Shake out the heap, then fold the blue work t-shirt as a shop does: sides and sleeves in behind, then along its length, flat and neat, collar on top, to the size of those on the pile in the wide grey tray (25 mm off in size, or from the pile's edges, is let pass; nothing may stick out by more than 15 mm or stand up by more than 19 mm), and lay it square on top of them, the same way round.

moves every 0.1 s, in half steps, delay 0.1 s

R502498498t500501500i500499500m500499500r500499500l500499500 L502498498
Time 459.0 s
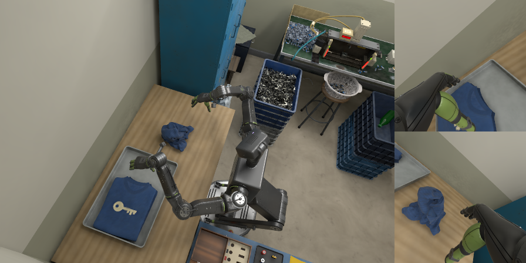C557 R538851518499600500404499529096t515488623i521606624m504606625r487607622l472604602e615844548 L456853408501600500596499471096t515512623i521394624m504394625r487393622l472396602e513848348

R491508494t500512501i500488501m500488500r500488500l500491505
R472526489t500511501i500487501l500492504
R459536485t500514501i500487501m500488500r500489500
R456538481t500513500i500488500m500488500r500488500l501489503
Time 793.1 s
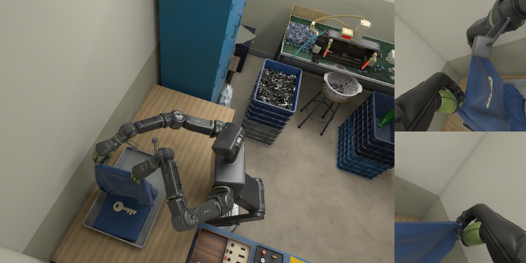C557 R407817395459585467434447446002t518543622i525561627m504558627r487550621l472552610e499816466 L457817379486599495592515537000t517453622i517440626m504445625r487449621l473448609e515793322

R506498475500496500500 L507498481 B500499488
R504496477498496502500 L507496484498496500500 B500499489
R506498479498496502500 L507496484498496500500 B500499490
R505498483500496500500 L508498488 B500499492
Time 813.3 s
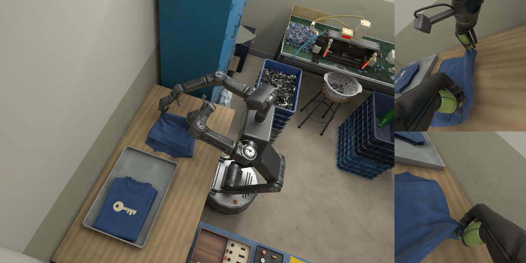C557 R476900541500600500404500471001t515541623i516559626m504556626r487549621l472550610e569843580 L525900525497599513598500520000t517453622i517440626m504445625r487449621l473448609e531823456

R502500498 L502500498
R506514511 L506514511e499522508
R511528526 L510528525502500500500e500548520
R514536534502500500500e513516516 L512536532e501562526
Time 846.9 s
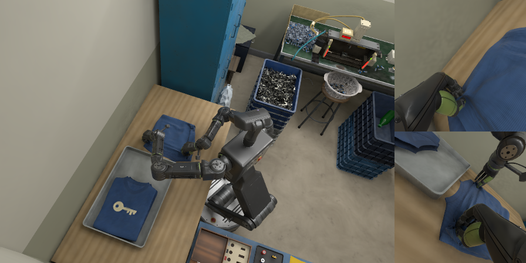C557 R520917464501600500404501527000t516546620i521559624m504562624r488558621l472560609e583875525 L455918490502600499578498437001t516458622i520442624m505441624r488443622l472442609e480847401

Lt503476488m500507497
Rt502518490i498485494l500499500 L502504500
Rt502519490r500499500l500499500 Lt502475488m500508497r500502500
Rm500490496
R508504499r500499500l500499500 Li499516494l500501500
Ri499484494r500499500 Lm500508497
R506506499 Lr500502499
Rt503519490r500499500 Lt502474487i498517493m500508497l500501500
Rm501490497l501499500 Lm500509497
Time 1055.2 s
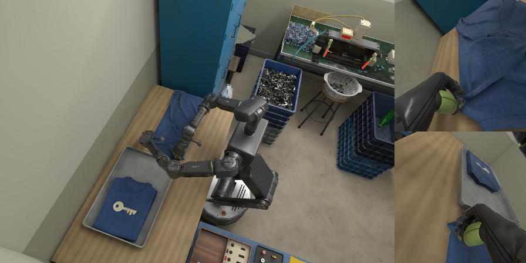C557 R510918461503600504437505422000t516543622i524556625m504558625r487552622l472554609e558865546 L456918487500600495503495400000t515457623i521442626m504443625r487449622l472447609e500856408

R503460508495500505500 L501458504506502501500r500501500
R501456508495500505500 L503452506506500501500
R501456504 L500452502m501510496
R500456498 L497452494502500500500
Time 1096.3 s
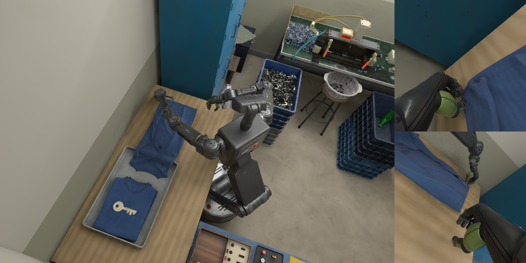C557 R564897553500600499405501533030t514524624i521569625m504569625r487570621l473572609e657857576 L467919581486599498485495401007t516459621i521439624m504436624r487437622l473434609e497858490

L501504494m500504500
Lt500500501i500501500m500502500r500502500l500502500
Lt498514506i500496503m500500502r500499500l500499500
Lt499508504i500496502m500498501r500501500l500501500
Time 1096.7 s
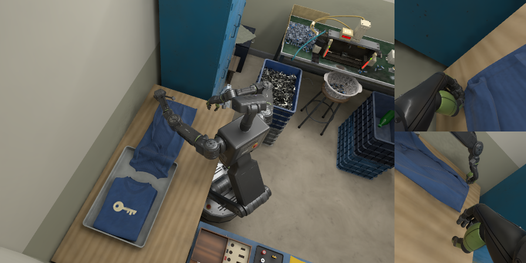C557 R564897553500600499405501533030t514524624i521569625m504569625r487570621l473572609e657857576 L467919580486599497485495401000t517455620i521442623m504440624r487440622l473438609e497859490

L499504494t499511503i500496502m500499501r500499500l500499500
Lt500504501i500498502m500502501r500501500l500501500
Lt500498500i500497501m500501500r500503500l500503500
Lt501489497i501500500m500502499
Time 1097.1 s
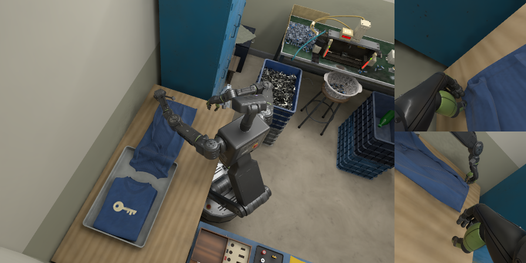C557 R564897553500600499405501533030t514524624i521569625m504569625r487570621l473572609e657857576 L467919580486599498485495401010t515466624i520443624m504439625r487440622l472437609e498859490

Lt501485495i500502499m500503498r500503500l500503500
Lt501487496i500503500
Lt501487494i499506498m500504498
Lt501489495m500503499r500501500l500501500
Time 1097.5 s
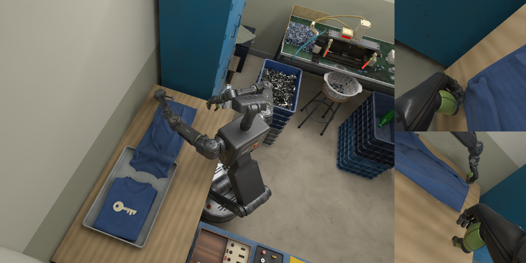C557 R564897553500600499405501533030t514524624i521569625m504569625r487570621l473572609e657857576 L467919581486599498485495401000t516454621i521444624m504442624r487443622l472441609e498859490

L500498498500500500500t499511504i500499502m500499502r500499500l500499500
Lt500506503i501498501m500497502r500501500l500501500
Lt501496499i500503499m500500501r500502500l500502500
L501500496t502483493i500507497m500504498r500503500l500503500
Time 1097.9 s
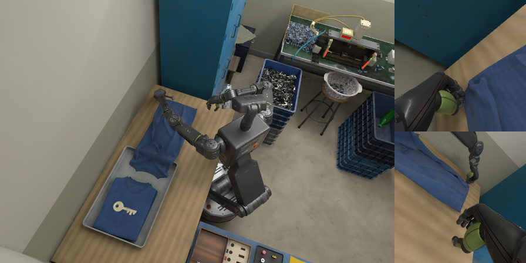C557 R564897553500600499405501533030t514524624i521569625m504569625r487570621l473572609e657857576 L467919581486599498485495401001t515459623i521444624m504442625r487443622l472441609e498858491

hold
Lt500511503i500497502m500497501r500499500l500499500
Lt500515504i500493502m500494502r500493500l500494500
L503498495t500514503i500492502
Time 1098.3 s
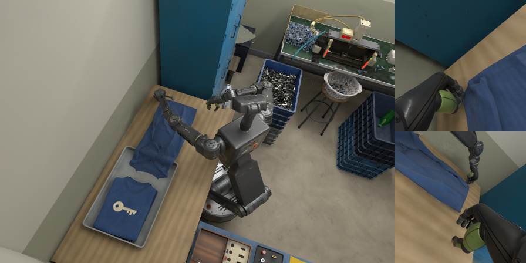C557 R564897553500600499405501533030t514524624i521569625m504569625r487570621l473572609e657857576 L467919581486599498485495401000t515457622i521444624m504443624r487445622l472443609e498858491

Li500492502l500494500
L501500496i500494501r500498500l500497500
Li501495501
Li501495501
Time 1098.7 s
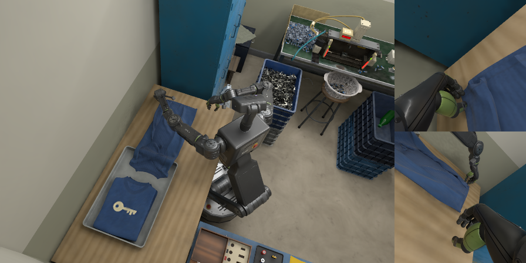C557 R564897553500600499405501533030t514524624i521569625m504569625r487570621l473572609e657857576 L467919580486599498485496401014t515467624i521438625m504439625r487438622l472436609e497858490

hold
Lt500501500i500495501m500499500r500499500l500499500
L503500495t500508500i500487500m500492500r500492500l500492500
Li500486500m500492500
Li500487500
hold
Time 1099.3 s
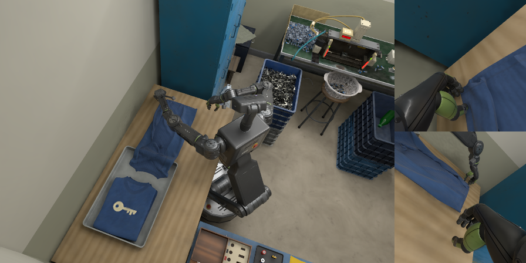C557 R564897553500600499405501533030t514524624i521569625m504569625r487570621l473572609e657857576 L467919580486599498485496401030t515475624i521427625m504431625r487431622l472429609e497859490

hold
Li501498501
Li501499501
L501500496t501496499i500499500m500501499r500503500l500503500
Lt501491498i500502499m500503499
Lt501491498i500503499
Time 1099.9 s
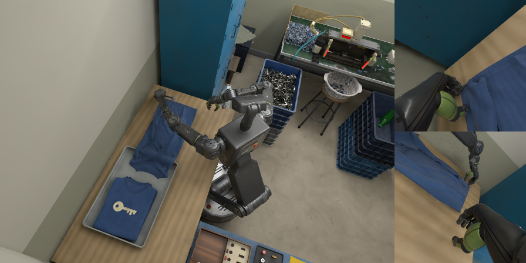C557 R564897553500600499405501533030t514524624i521569625m504569625r487570621l473572609e657857576 L467919580486599498485496401030t515473624i521425625m504432625r487432622l472430609e496859489

L501498496502500500500t501492499i500505500
L501496494506500497500i500503500
L501494494507502495500t500498500m500501500r500501500l500501500
L501494494507502495500t499501500r500502500l500502500
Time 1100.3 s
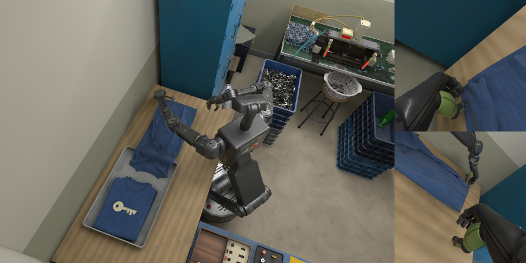C557 R564897553500600499405501533030t514524624i521569625m504569625r487570621l473572609e657857576 L467919580487599500485498401018t516464622i521430625m504434624r487433622l472431609e495860487

L501492496509500494500t499503501l500503500
L499494494509500492500t499504501i500499500r500502500
Lt500504501
L502496498t500509501i500501501m500496501r500495500l501494500
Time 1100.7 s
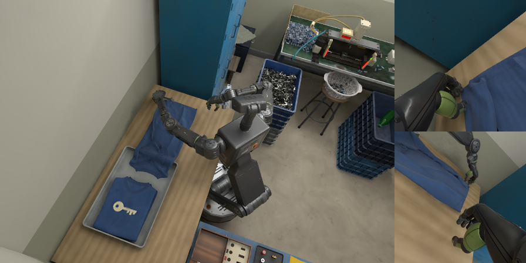C557 R564897553500600499405501533030t514524624i521569625m504569625r487570621l473572609e657857576 L467918579492600506484505401020t515467623i521429625m504435624r487436622l472434609e493861484

L502496498502500500500
L502496498
hold
hold
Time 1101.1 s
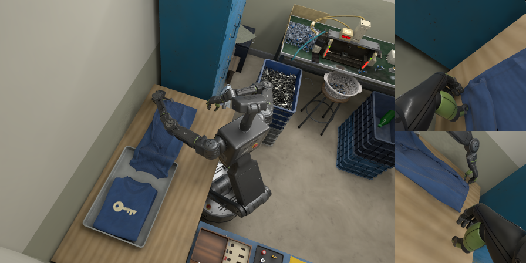C557 R564897553501600499405501533030t514524624i521569625m504569625r487570621l473572609e657857576 L467918580492599507484506401030t515475624i521431626m504431625r487430622l473428609e493861484

L502500498
L502502498
L502504498
L500504498
L502504498
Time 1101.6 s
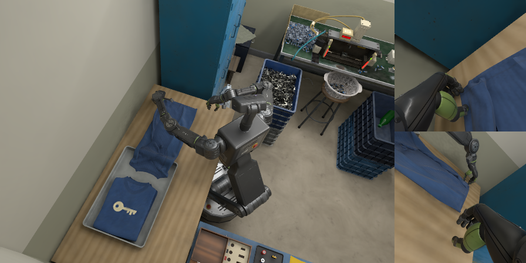C557 R564897553501600499405501533030t514524624i521569625m504569625r487570621l473572609e657857576 L467919580492599507484506401030t515475624i521431626m504431625r487430622l473428609e493862484

L502504498
hold
hold
L499506496t499500501
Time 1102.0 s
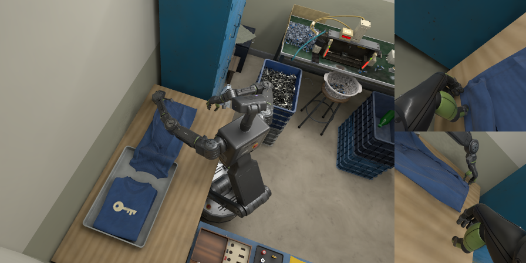C557 R564897553500600499405501533030t514524624i521569625m504569625r487570621l473572609e657857576 L467919580492599507484505401030t515476624i521431626m504431625r487430622l473428609e493862485

hold
L501504496
hold
hold
Lt500501500
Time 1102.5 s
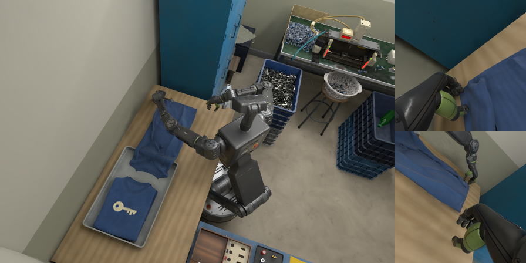C557 R564897553500600499405501533030t514524624i521569625m504569625r487570621l473572609e657857576 L467919580492599507484505401030t515476625i521431626m504431625r487430622l473428609e493862485

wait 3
L500506498496500501500t500501500
L500506498494500501500
L502504498496500501500
L501504496496500501500
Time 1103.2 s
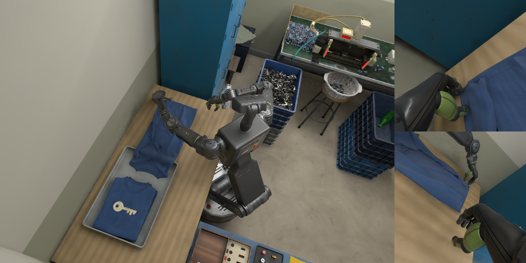C557 R564897553500600499405501533030t514524624i521569625m504569625r487570621l473572609e657857576 L467919580492600504484503401030t515476625i521431626m504431625r487430622l473428609e495861487

hold
L499506496t500500499
hold
Lt500497500i500501500m500501500r500506500l500507500
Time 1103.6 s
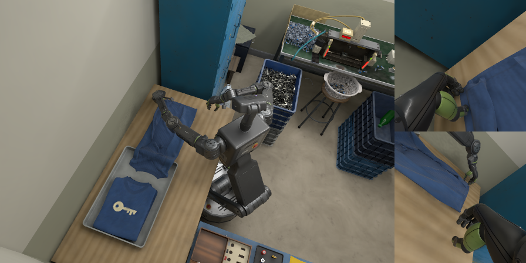C557 R564897553500600499405501533030t514524624i521569625m504569625r487570621l473572609e657857576 L467919580492600503484502401030t515476624i521432625m504431625r487430622l473428609e496860488

Lt501491499i500504499m500502499
L501506494t501484497i500508498m500504499
L501508494t502482495i500509498m500505499r500502500
Lt501484495i500509498m500505499r500502500l500501500
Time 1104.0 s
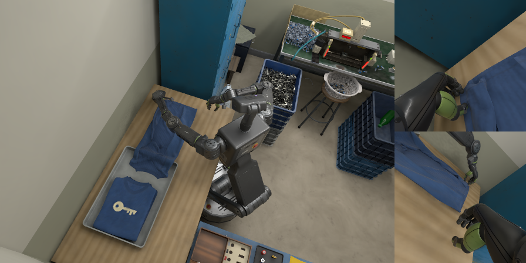C557 R564897553500600499405501533030t514524624i521569625m504569625r487570621l473572609e657857576 L467919580492600503484502401016t516466623i521436624m504434624r487436622l473435609e496861488

Lt501492497r500502500l500502500
Lt501494498i500505499m500503499r500503500l500503500
L499506494t500497500r500503500l500503500
Lt500499500i500503500m500501500
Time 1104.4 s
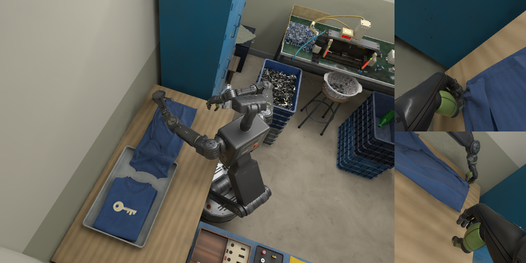C557 R564897553500600499405501533030t514524624i521569625m504569625r487570621l473572609e657857576 L467920580492600503484502401002t516457620i521441623m504438623r487439622l473437609e496861488

Lt500501501i500502500r500502500l500502500
L501508494t500499500i500503500m500501501r500502500l500502500
hold
Lt501493498i499506499m500503500
Lt501490496i499507498m500504499r500502500l500501500
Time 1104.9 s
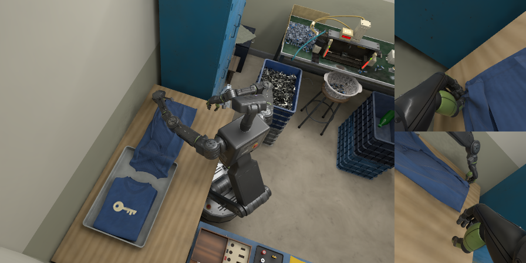C557 R564897553500600499405501533030t514524624i521569625m504569625r487570621l473572609e657857576 L467919580492600504484502401001t516457621i521442624m504440624r487442622l473440609e496861488

Lt502483493i499511496m500506498l500502500
L499508492i500512496r500502500
Lt503480490i500514494m501504498l500502500
Lt503479490i499516494m501503499r500502500l500502500
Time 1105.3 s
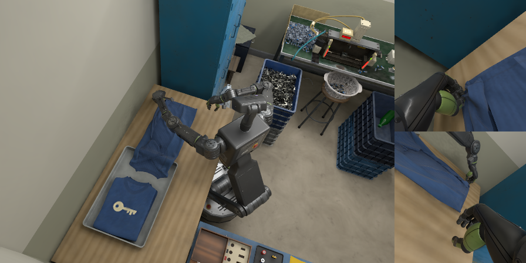C557 R564897553500600499405501533030t514524624i521569625m504569625r487570621l473572609e657857576 L467919580492600503484502401000t516455621i521442624m504446622r487444622l473442609e496861488

L501508494t503479489m500503499l500502500
hold
Lt504478489i500518494m500503500r500502500l500502500
hold
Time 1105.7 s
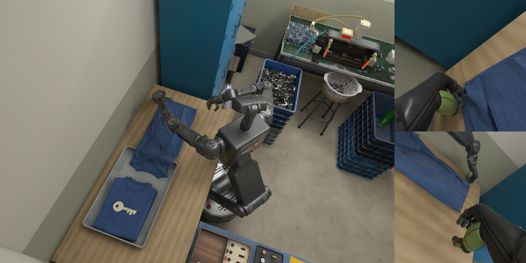C557 R564897553500600499405501533030t514524624i521569625m504569625r487570621l473572609e657857576 L467919580492600503484502401000t515455621i521442625m504448622r487446622l472444609e496861488

L499508494i499519493m500503499
Lt504477488m500503499r500502500l500502500
L501508494t504477488i498519492
Li500520492
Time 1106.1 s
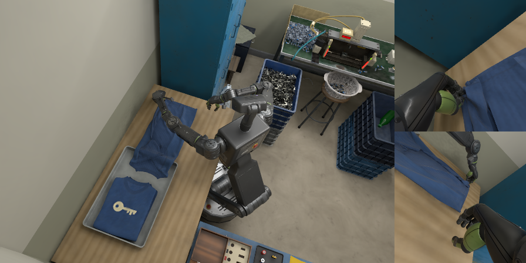C557 R564897553500600499405501533030t514524624i521569625m504569625r487570621l473572609e657857576 L467919580492600503484502401000t514454621i520441625m504449622r487448622l472446610e496860488

Lm500503499
Lr500501500
Ll500501500
L503508493t505480489i495519492m501505498r500501500
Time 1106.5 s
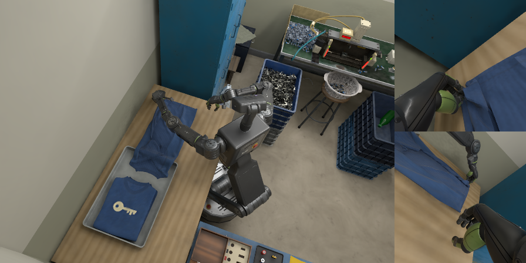C557 R564897553500600499405501533030t514524624i521569625m504569625r487570621l473572609e657857576 L467919580492600504485502401000t514450620i525444625m504448623r487449622l472447610e496860488

hold
Lr500501500
Lt506481490l500501500
Li498519492
L500498498500500500500
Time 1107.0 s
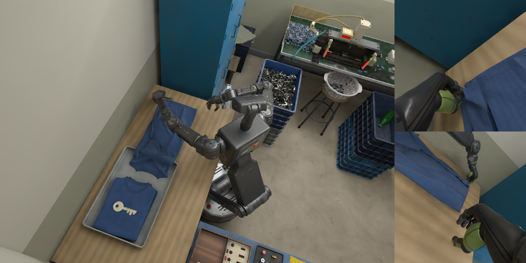C557 R564897553500600499405501533030t514524624i521569625m504569625r487570621l473572609e657857576 L467919580492600503484502401000t512450620i521444625m504447624r487450622l472448610e496860488

L499496494t506480489
L499494492498500500500m501508497
L500488490i501520491r500501500
L503482493500500502500
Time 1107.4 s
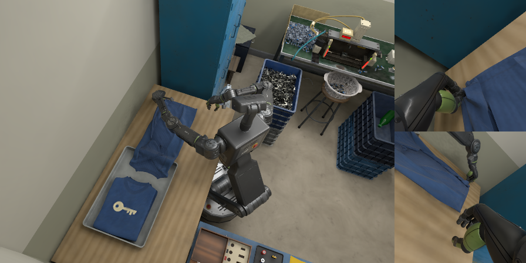C557 R564897553501600499405501533030t514524624i521569625m504569625r487570621l473572609e657857576 L467918580492600502484501401000t511450620i518444626m504446625r487450622l472449610e494860487

L503480495501500504500
L505480495499500506500l500501500
L505478495499500508500
L505478495499500508500
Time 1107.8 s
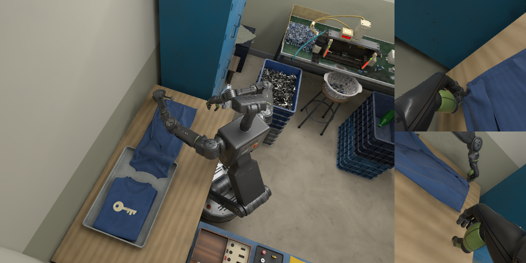C557 R564897553500600499405501533030t514524624i521569625m504569625r487570621l473572609e657857576 L467915579489599502484501401000t513450620i522444626m504447625r487451622l472449610e492859485

L506480497499500508500
L506482497499500508500
L503488495
hold
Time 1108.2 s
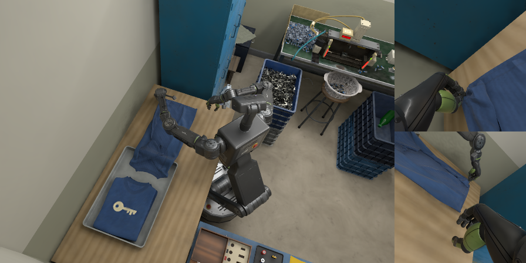C557 R564897553500600499405501533030t514524624i521569625m504569625r487570621l473572609e657857576 L468911579482598502484499401000t513450620i522444626m504447625r487451622l472450610e490857482

hold
hold
hold
hold
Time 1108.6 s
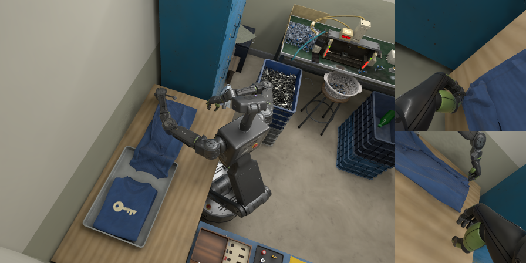C557 R564897553501600499405501533030t514524624i521569625m504569625r487570621l473572609e657857576 L468911579482598502484499401000t513450620i522444626m504447625r487451622l472450610e490857482

L502498500
hold
hold
hold
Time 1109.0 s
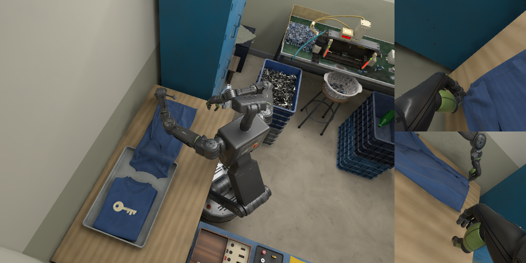C557 R564897553500600499405501533030t514524624i521569625m504569625r487570621l473572609e657857576 L468911579483598502484499401000t513450620i522444626m504447625r487451622l472450610e490857482

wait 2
L504488497501500506500
L508480497504500509500
L509478496504500511500
L507478495502498512500
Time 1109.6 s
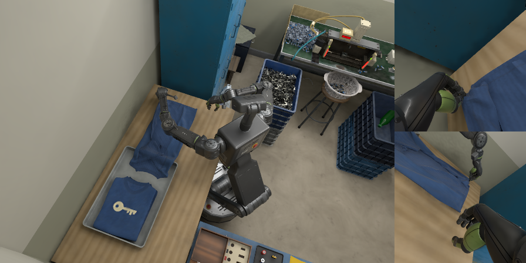C557 R564897553500600499405501533030t514524624i521569625m504569625r487570621l473572609e657857576 L469908579477597503484500401000t513450620i522444626m504447625r487451622l472450609e488856480

L509478494502498512500t506479488
L509478494504500511500
L513482494502500512500
L515482493502500514500e492486489
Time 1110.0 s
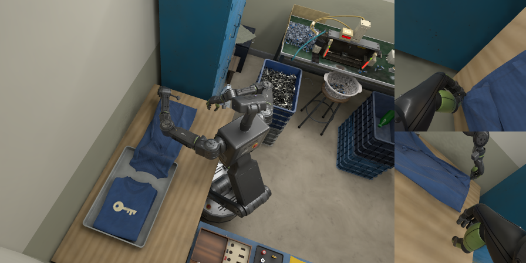C557 R564897553501600499405501533030t514524624i521569625m504569625r487570621l473572609e657857576 L471904578468595505485500401000t513450620i522444626m504447625r487451622l472450609e486854477

L517482493502500514500e492486491
L517482495502500514500e495488495
L517486493502500514500
L517484493502500512500
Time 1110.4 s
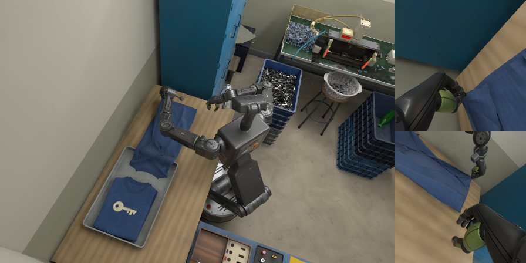C557 R564897553501600499405501533030t514524624i521569625m504569625r487570621l473572609e657857576 L474901577458591507485500401000t513450620i522444626m504447625r487451622l472450610e484852475

L511488496501500508500
hold
hold
hold
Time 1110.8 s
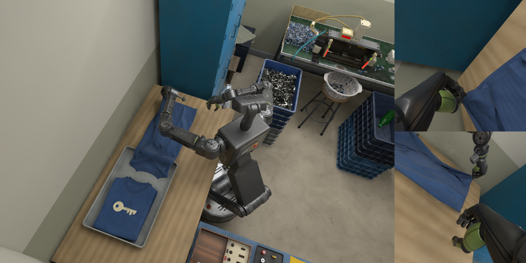C557 R564897553501600499405501533030t514524624i521569625m504569625r487570621l473572609e657857576 L475899577455589507485500401000t513450620i522444626m504447625r487451622l472450609e484851475

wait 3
L498492498
L496484501
L494480501
L494480501
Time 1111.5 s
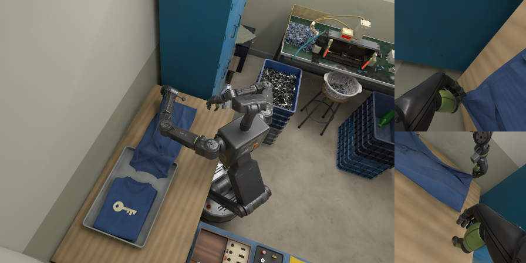C557 R564897553501600499405501533030t514524624i521569625m504569625r487570621l473572609e657857576 L474898577455589507485500401000t513450620i522444626m504447625r487451622l472450609e484850475

L494480501
L494480503500502500500
L494480503
L494480501
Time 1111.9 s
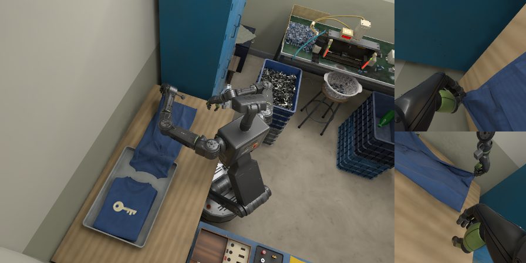C557 R564897553501600499405501533030t514524624i521569625m504569625r487570621l473572609e657857576 L473894578455589507484500401000t513450620i522444626m504447625r487451622l472450609e484849476

hold
hold
hold
hold
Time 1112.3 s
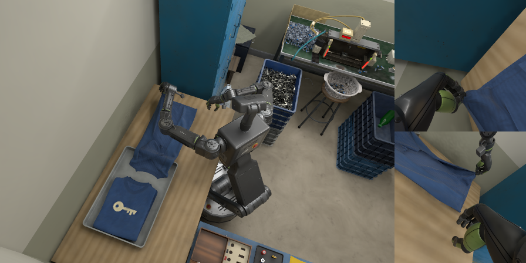C557 R564897553501600499405501533030t514524624i521569625m504569625r487570621l473572609e657857576 L472892578455589507484500401000t513450620i522444626m505447625r487451622l472450609e484848476

hold
hold
L499498496
hold
L500498498
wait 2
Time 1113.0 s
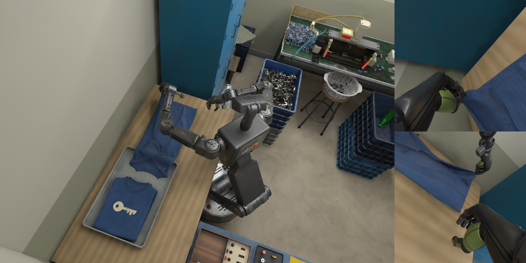C557 R564897553501600499405501533030t514524624i521569625m504569625r487570621l473572609e657857576 L472892578455589507484500401000t513450620i522444626m504447625r487451622l472450609e484848476

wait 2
L509508496500500502500
L517520495501500504500
L519528493501500506500
L519526493501498506500
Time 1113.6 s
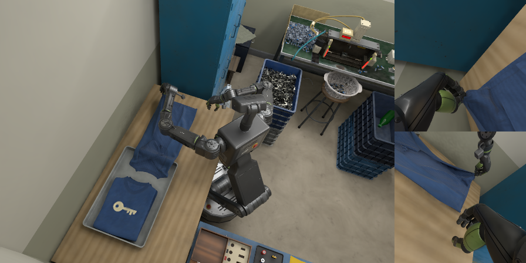C557 R564897553501600499405501533030t514524624i521569625m504569625r487570621l473572609e657857576 L474896578454588508484500401000t513450620i522444626m505447625r487451622l472450609e484850475

L519524493501498506500
L521524494501500506500
L521524492501500506500
L523522492501500506500
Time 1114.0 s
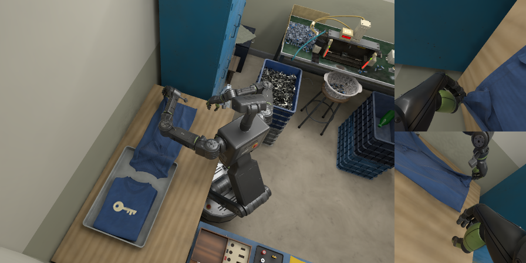C557 R564897553501600499405501533030t514524624i521569625m504569625r487570621l473572609e657857576 L478901577449586508485500401000t513450620i522444626m505447625r487451622l472450609e484853475

L525522490501500506500e503508504
L526520489501500506500
L525520490501500506500
L523522492501500506500
